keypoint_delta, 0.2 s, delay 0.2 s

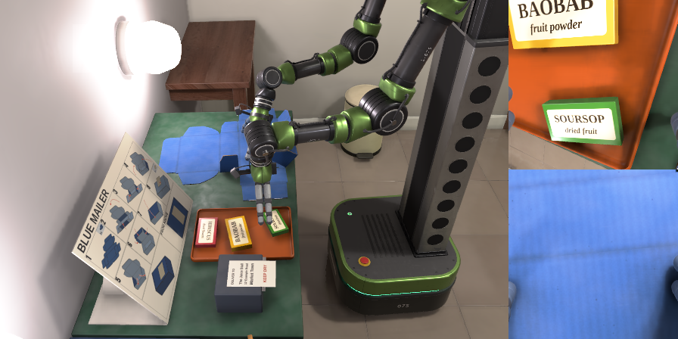R -67 934 1278, -39 92 1, -4 -3 100, 126, tips 0 -75 146, 12 74 147, -12 74 147. L -15 904 920, 2 94 -34, -5 34 94, 126, tips 0 75 145, 12 -74 147, -12 -74 147. Base. Camera 953, -3 64 77, 100 5 0

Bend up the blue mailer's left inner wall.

R502514501503500508502501490t500509504i500500500m500469507 L498512505501499496498502504 B500500500
